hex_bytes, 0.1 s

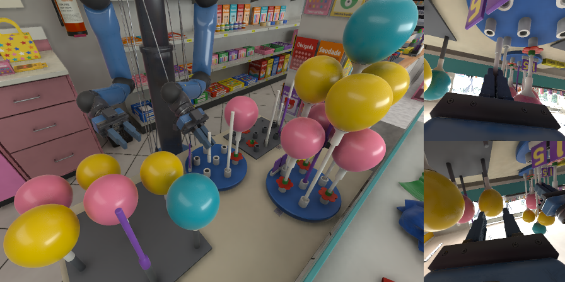R -243 359 460, 76 26 -60, 62 0 78, 38. L -4 404 501, 60 54 -59, 70 0 72, 8. Base. Camera 1314, 1 62 79, 100 -1 0

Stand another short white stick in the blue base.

8008008008008008009997FF79C8408207FE81AFFF800800800
